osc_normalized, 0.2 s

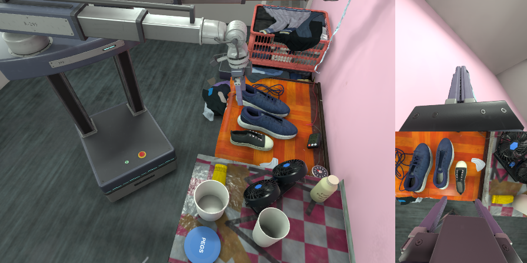R 570 416 292, 15 15 -98, 69 -72 0, 70. L 577 837 741, 37 -18 91, -15 -98 -14, 1. Camera 1034 -57 912, -52 31 -80, 53 85 -1

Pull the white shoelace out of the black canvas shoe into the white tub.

[0.000, 0.000, 0.000, 0.000, 0.000, 0.000, -0.75, 0.000, 0.000, 0.000, 0.000, 0.000, 0.000, 0.99]
